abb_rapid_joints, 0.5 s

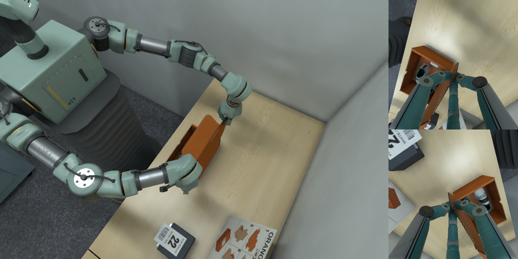R joints 85 6 -94 54 127 -104 -40, 593 -32 205, -11 3 -99, -50 86 8, 0, tips 0 -7 147, 9 5 147, -6 3 146. L joints 67 33 -54 64 116 -134 -46, 589 304 205, -11 -4 -99, 49 87 -8, 0, tips 0 6 146, 9 -5 146, -6 -3 146. Torso joints 486. Base. Camera 777 -198 1111, -28 37 -88, 84 53 -4
T_ROB_R: MoveAbsJ [84.8,6.3,-93.8,54.1,126.7,-103.8,-40.2], vmax, fine, tool0;
T_ROB_R: g_MoveTo 0.3;
T_ROB_R: Set_thumb [0.0,-7.3,146.6];
T_ROB_R: Set_index [8.8,4.9,147.4];
T_ROB_R: Set_middle [-6.5,2.7,146.3];
T_ROB_L: MoveAbsJ [67.5,32.6,-54.4,64.1,116.3,-133.8,-46.2], vmax, fine, tool0;
T_ROB_L: g_MoveTo 0.0;
T_ROB_L: Set_thumb [0.0,6.3,145.9];
T_ROB_L: Set_index [8.8,-5.3,146.5];
T_ROB_L: Set_middle [-6.2,-2.7,145.9];
Set_torso [485.8];
Set_base [0.0,0.0,0.0];

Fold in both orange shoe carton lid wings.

T_ROB_R: MoveAbsJ [85.9,16.2,-97.2,77.3,119.0,-87.8,-4.5], vmax, fine, tool0;
T_ROB_R: g_MoveTo 12.8;
T_ROB_R: Set_thumb [0.0,9.6,136.5];
T_ROB_R: Set_index [-15.3,-8.8,130.2];
T_ROB_R: Set_middle [14.1,-8.3,130.5];
T_ROB_L: MoveAbsJ [62.5,42.6,-55.1,81.5,117.4,-121.3,-16.5], vmax, fine, tool0;
T_ROB_L: g_MoveTo 11.7;
T_ROB_L: Set_thumb [0.0,-9.6,136.2];
T_ROB_L: Set_index [-13.3,7.6,130.9];
T_ROB_L: Set_middle [13.9,8.5,130.8];
Set_base [-0.1,-0.2,0.0];
